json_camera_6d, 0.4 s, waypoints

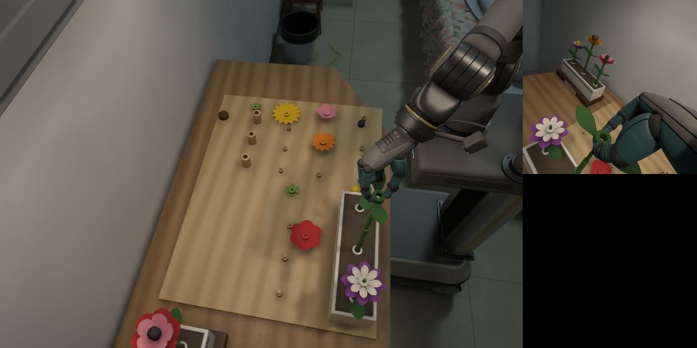R 191 34 602, 12 78 62, -99 17 -3, 8, tips 13 24 104, 13 51 105, 6 38 54. Base. Camera 878, -7 -53 -85
{"arm": {"position": [0.191, 0.034, 0.602], "rotation": [0.125, 0.605, -0.786, -0.985, 0.170, -0.025], "gripper": 0.008, "thumb": [0.013, 0.024, 0.104], "index": [0.013, 0.051, 0.105], "middle": [0.006, 0.038, 0.054]}, "base": [0.000, 0.000, 0.000]}

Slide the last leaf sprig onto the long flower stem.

{"arm": {"position": [0.192, 0.065, 0.652], "rotation": [0.065, 0.624, -0.779, -0.966, 0.233, 0.107], "gripper": 0.000, "thumb": [0.014, 0.029, 0.103], "index": [0.014, 0.047, 0.104], "middle": [0.006, 0.038, 0.054]}, "base": [0.000, 0.000, 0.000]}
